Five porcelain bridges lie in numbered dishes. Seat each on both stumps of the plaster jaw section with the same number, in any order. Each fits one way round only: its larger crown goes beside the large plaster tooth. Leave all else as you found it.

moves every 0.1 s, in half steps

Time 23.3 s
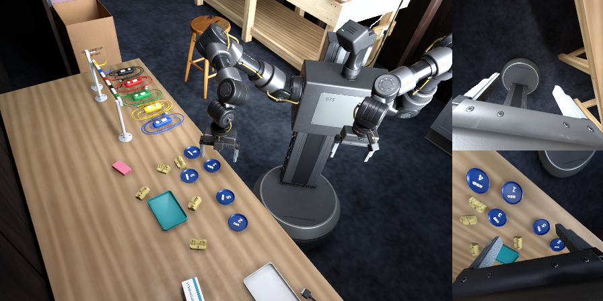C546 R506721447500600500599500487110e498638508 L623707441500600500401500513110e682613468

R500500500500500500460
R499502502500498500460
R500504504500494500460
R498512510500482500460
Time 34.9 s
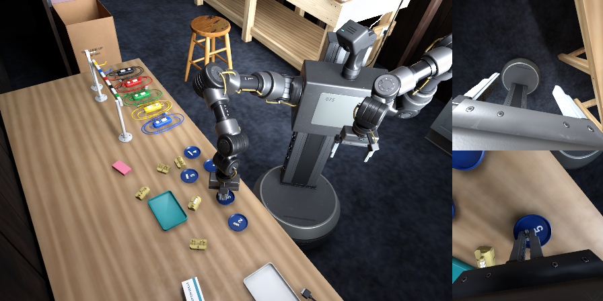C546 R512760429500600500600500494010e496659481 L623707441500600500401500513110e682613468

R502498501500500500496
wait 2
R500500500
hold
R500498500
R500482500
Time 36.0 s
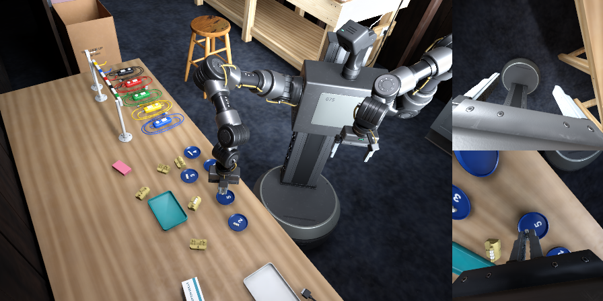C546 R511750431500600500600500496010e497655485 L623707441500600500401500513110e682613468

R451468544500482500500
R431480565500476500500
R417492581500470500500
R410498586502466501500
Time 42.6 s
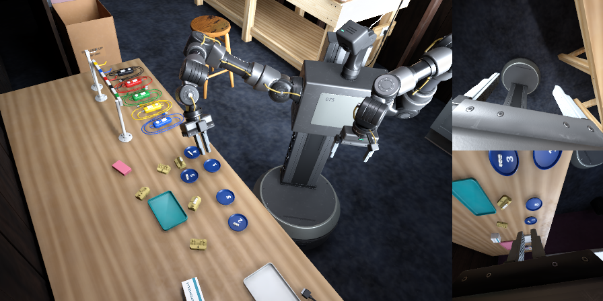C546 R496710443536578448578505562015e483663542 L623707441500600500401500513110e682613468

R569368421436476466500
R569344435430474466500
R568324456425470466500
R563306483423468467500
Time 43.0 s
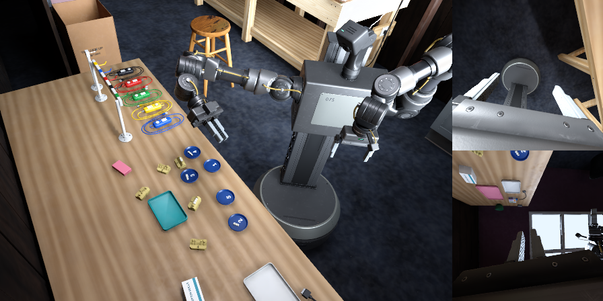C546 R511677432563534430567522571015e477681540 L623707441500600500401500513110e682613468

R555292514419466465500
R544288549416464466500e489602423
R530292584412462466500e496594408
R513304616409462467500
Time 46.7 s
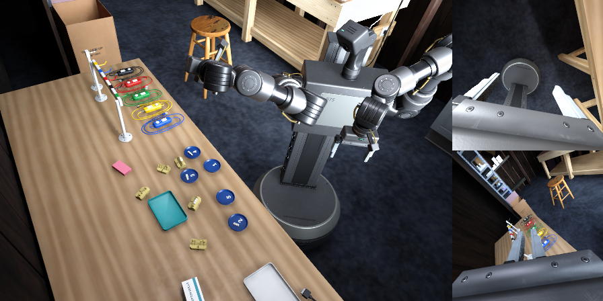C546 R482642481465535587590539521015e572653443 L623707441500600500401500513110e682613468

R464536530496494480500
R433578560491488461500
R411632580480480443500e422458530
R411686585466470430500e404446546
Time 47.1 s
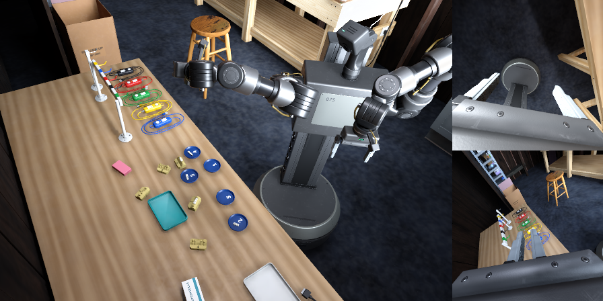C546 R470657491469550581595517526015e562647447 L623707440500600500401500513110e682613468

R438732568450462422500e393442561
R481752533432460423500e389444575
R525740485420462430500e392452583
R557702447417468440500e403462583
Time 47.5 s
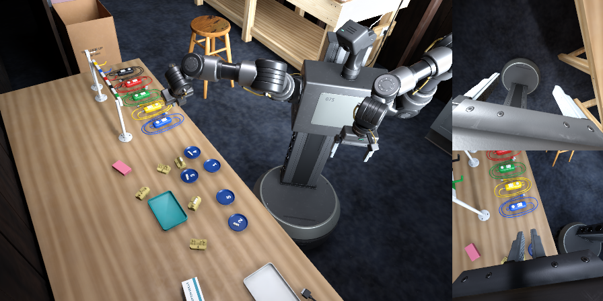C546 R464707499490590543584484552015e539637461 L623707441500600500401500513110e682613468

R571650427424476454500e419472575
R564594428438484467500e439482560
R542544451460492482500
R519514478
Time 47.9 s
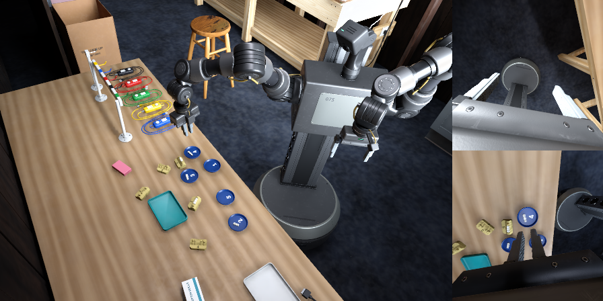C546 R476730486512599502573490568015e526633473 L623707441500600500401500513110e682613468

hold
hold
hold
hold
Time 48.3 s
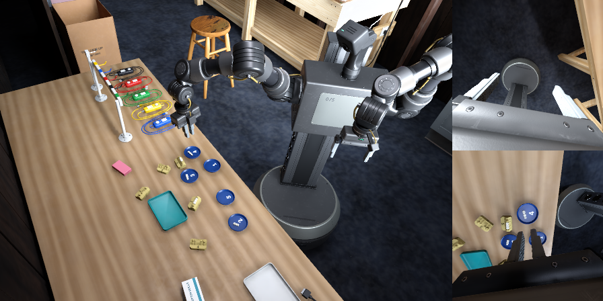C546 R476730485512599500572491568015e526633473 L623707441500600500401500513110e682613468

hold
R502506501
R502516501
R500536500
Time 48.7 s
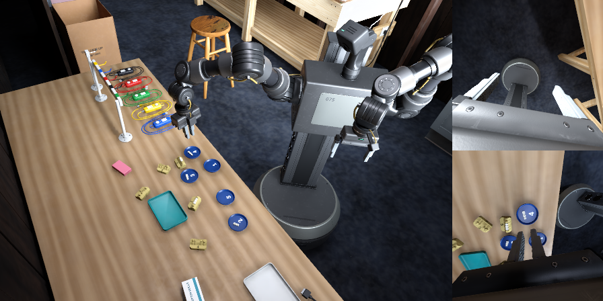C546 R477732485512599500572491568015e525634473 L623707441500600500401500513110e682613468

R499556502
R499574502498500499500
R500578500
R502564501
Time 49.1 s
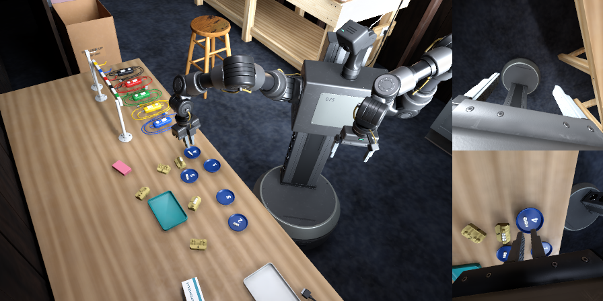C546 R476747485513599499572491568015e519642469 L623707441500600500401500513110e682613468

R502542501
R502518501
R500504500
hold
hold
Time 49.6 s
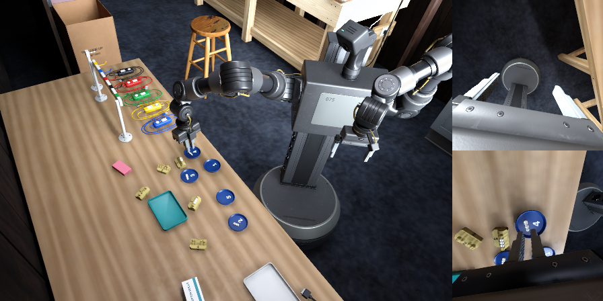C546 R476751486513599499572491568015e517646468 L623707441500600500401500513110e682613468

R499508502
R499518502
R501524503502500501500
R501524503502502501500
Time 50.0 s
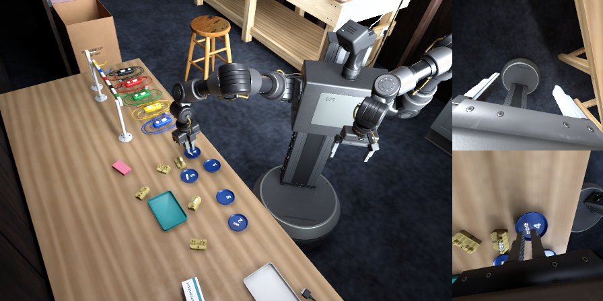C546 R476754486512599500572491568015e516648467 L623707441500600500401500513110e682613468

R499522502
R499520502
R500516500
R500510500
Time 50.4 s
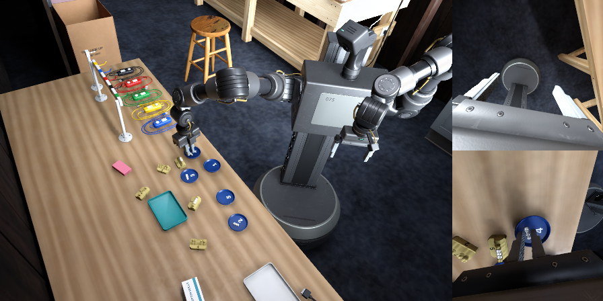C546 R476759486512599500573491568015e514651466 L623707441500600500401500513110e682613468

R500504500
hold
R502500501500500500493
hold
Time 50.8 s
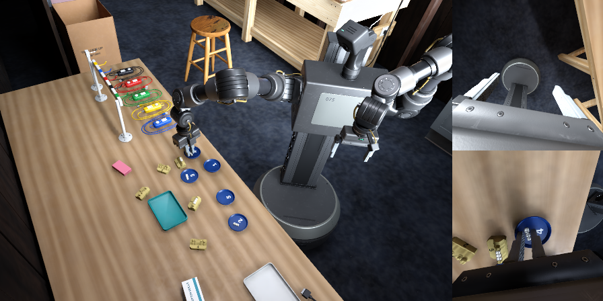C546 R476759486512599500573491568011e514652466 L623707441500600500401500513110e682613468

hold
R500500500500500500497
hold
R500498500500500500497
R500500500500500500497
R500500500500500500497
R500500500500500500497
hold
R500500500500500500497
R500500500500500500497
R500498500500500500497
R502498501500500500497
R502496501500500500497
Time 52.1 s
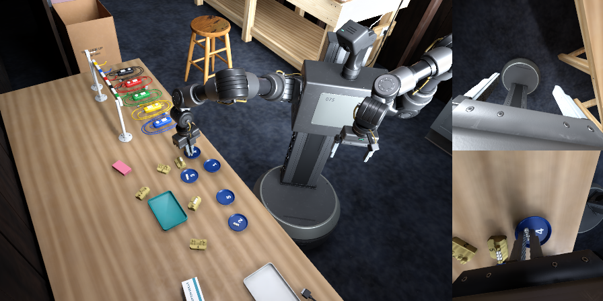C546 R476759486512599500573491568009e514652466 L623707441500600500401500513110e682613468

R500484500500500500497
R500468500500500500497
R502458496499496502497
R503454493499492502497
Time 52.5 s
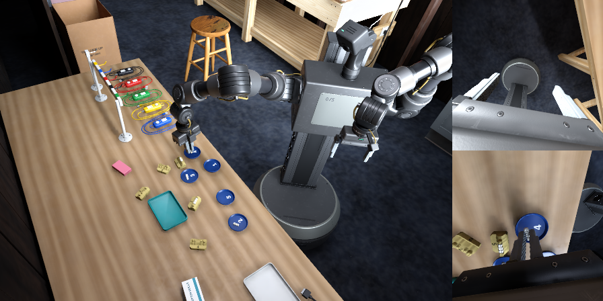C546 R476754486512599500572492569009e516648466 L623707441500600500401500513110e682613468

R504460477497478501500
R504468462495460502500
R505482445492442503500
R508492433491430505500e531502475
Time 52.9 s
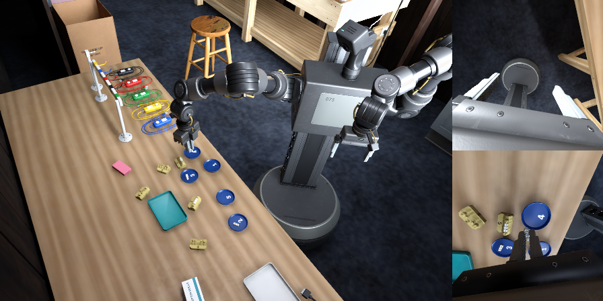C546 R477747479510599499552495586009e522645464 L623707441500600500401500513110e682613468

R509498427491422505500
R509500427491422505500
R510500425491420505500
R510500425491422505500
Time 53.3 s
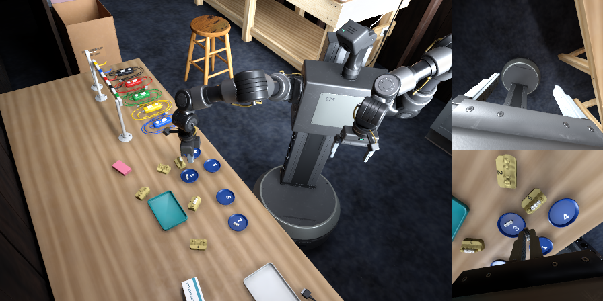C546 R479747463508600499497502600009e529648457 L623707441500600500401500513110e682613468

R507500426492420507500
R507500426492420507500
R510500425493422506500
R509500427495422506500
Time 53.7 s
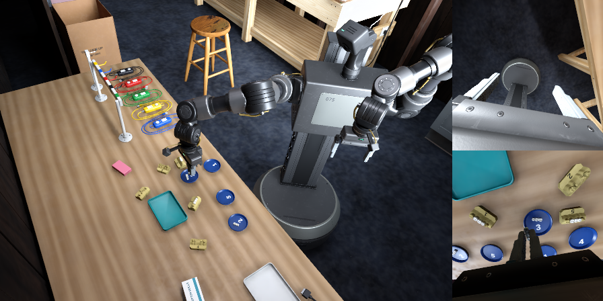C546 R481747447504600497442505581009e535652451 L623707441500600500401500513110e682613468

R509500427495420506500
R509498427495420506500
R507498426496422509500
R508500425496422509500
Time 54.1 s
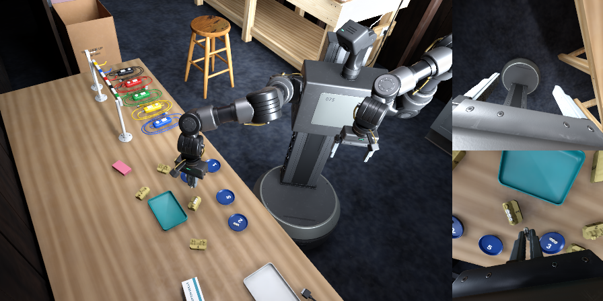C546 R483747432501600496406502535009e540657447 L623707441500600500401500513110e682613468

R509500427497422507500e508520488
R509500427498422508500e505520489
R508500429498422508500e501524489
R509500427498420508500e496518494
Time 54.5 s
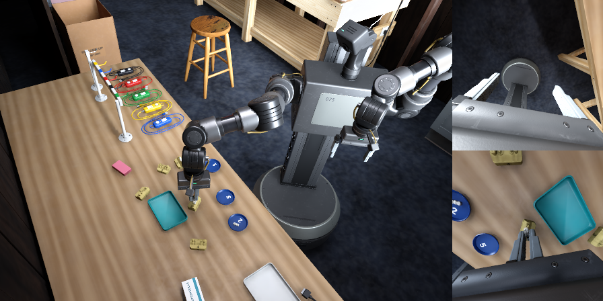C546 R485747416498600495402497479009e541662444 L623707441500600500401500513110e682613468

R510500425500420509500e490514498
R508498425500420509500
R507500426500422509500
R509504427502422510500
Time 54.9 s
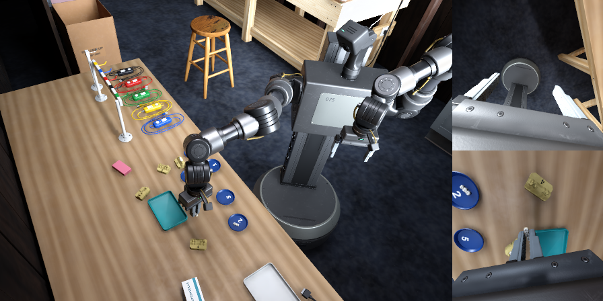C546 R486747401495600494431492428009e538667443 L623707441500600500401500513110e682613468

R507506426502422510500e465534504
R508508429502424510500
R507508437501432507500
R505510450501446507500
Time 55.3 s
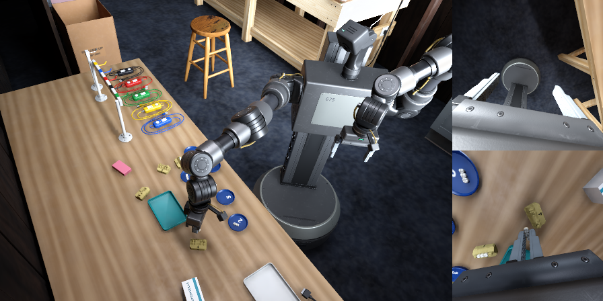C546 R489748386492599493479491403009e528677445 L623707441500600500401500513110e682613468

R502504468500466504500
R501500483501484503500
R502498492500494500500
hold
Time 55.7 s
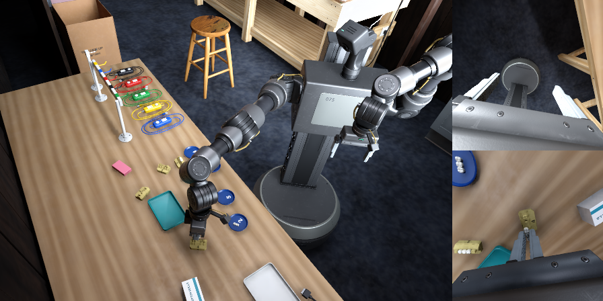C546 R489749381491599492496492400009e523682447 L623707441500600500401500513110e682613468

R500500500
hold
hold
R504502500
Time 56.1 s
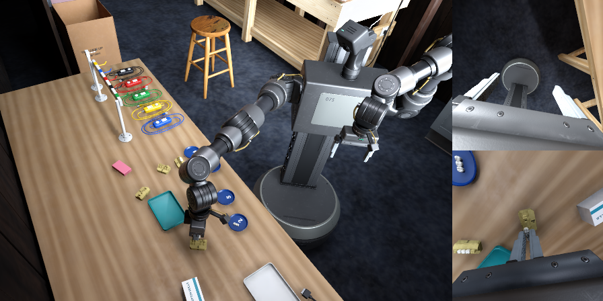C546 R489749381491599492496491400009e522682447 L623707441500600500401500513110e682613468

R505504498
R506506496499502502500
R506506496
R507506499500502500497
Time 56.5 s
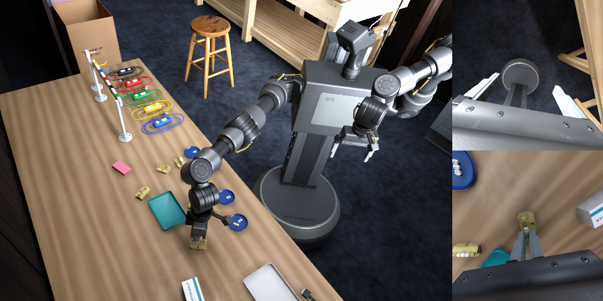C546 R490750381491599491495491401009e524683446 L623707441500600500401500513110e682613468

R504506500
R503508499
R502508501
R500508500500500500497
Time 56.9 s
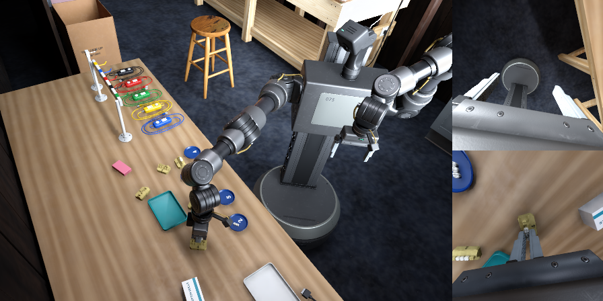C546 R490752381491599492495491401009e524683446 L623707441500600500401500513110e682613468

R500510500
R500510500
R500510500499500502497
R500512500
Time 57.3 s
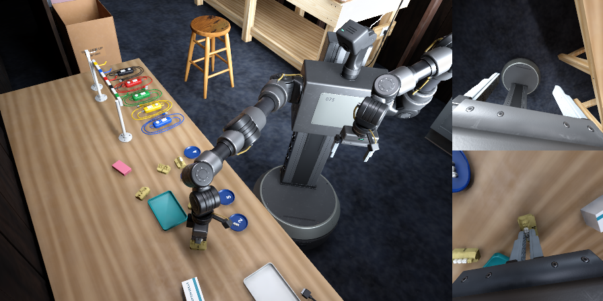C546 R490754381491599491495491401009e525684445 L623707441500600500401500513110e682613468

R500514500
R500510500
hold
hold
hold
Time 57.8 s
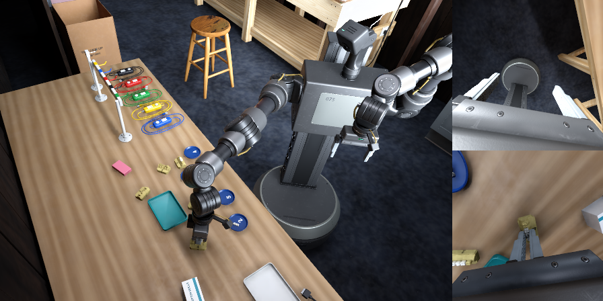C546 R491755381490599491495491401010e525685445 L623707441500600500401500513110e682613468

R500504500501500498510
R500502500501500498505
hold
hold
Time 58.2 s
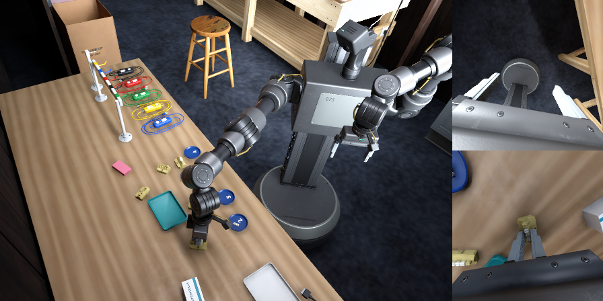C546 R491755381491599492495491401015e525685445 L623707441500600500401500513110e682613468

hold
hold
hold
hold
R500488500
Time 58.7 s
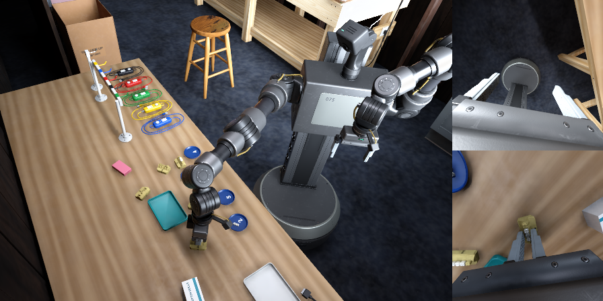C546 R491755381491599492495491401015e525685445 L623707441500600500401500513110e682613468

R502478501
R505470502
R511470505500502500500e522466495
R528474515503508497500e552452482
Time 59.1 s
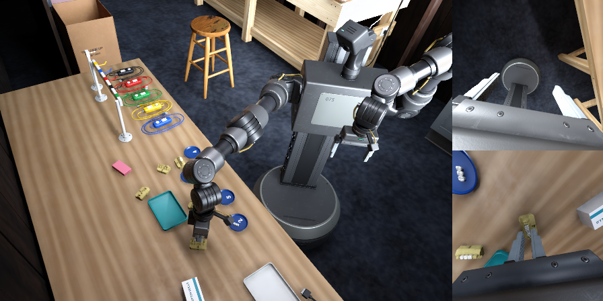C546 R492749381491599492493491401015e526681445 L623707441500600500401500513110e682613468

R548482529504514495500e587442474
R569488541503520493500e619438471
R582494551503524493500e628448475
R589504556505526494500e620462482
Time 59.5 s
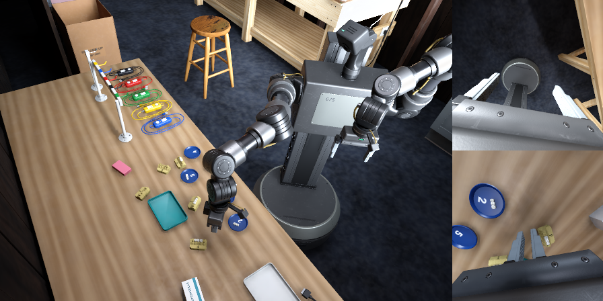C546 R507747390495600495478494403015e549669439 L623707441500600500401500513110e682613468

R589514556508524493500
R579522549508522493500
R563522540507518494500
R541516525504512495500
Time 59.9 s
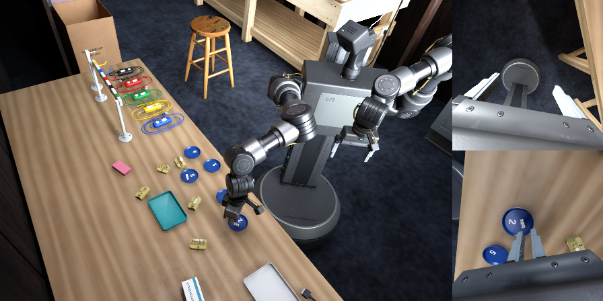C546 R522751400499600499464499407015e568666438 L623707441500600500401500513110e682613468

R521508512
R508502506
hold
R500500500
hold
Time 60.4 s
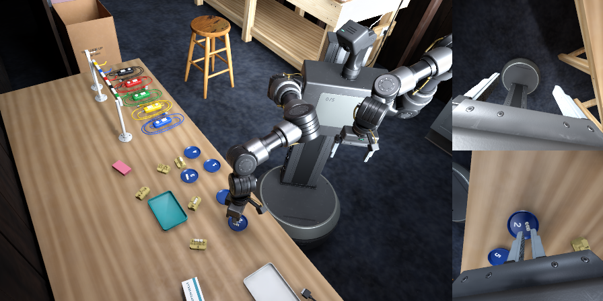C546 R524752401500600500463499407015e571665438 L623707441500600500401500513110e682613468

R500502500
R501510498
R503518497
R503524497
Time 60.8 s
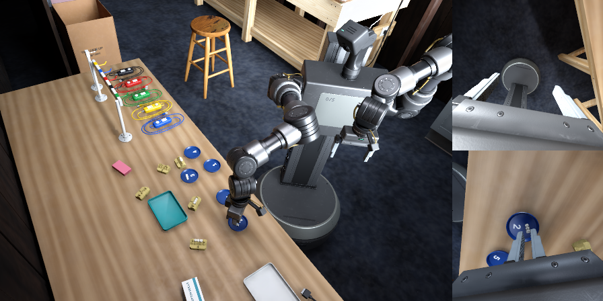C546 R524754400500600500463500407015e571667438 L623707441500600500401500513110e682613468

R503524497501500498500
R503524499
R500520500
R500514500
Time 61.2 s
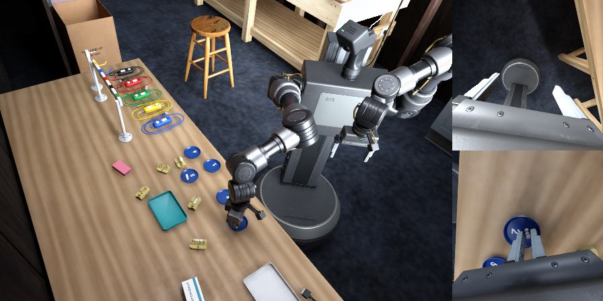C546 R524759400501600500463500407015e570670437 L623707441500600500401500513110e682613468

R502510501
hold
R500502500
hold
R500500500500500500493
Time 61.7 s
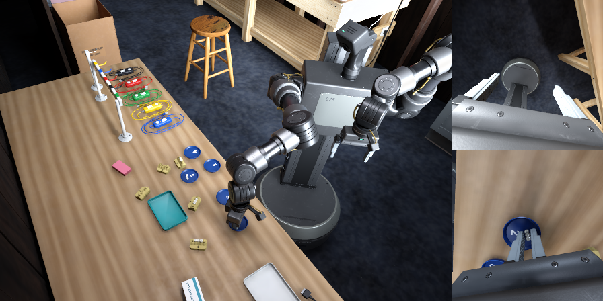C546 R524760400500600500463500407015e570671436 L623707441500600500401500513110e682613468

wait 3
R500500500500500500497
hold
R500500500500500500497
R500500500500500500497
R500500500500500500497
R500500500500500500497
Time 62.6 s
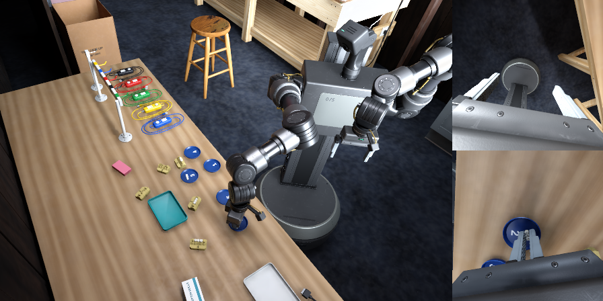C546 R524760400501600500463500407010e570671436 L623707441500600500401500513110e682613468

R500500500500500500497
R500490500500500500497
R500474500500500500497
R499458502499502502497
R498452505500504500497
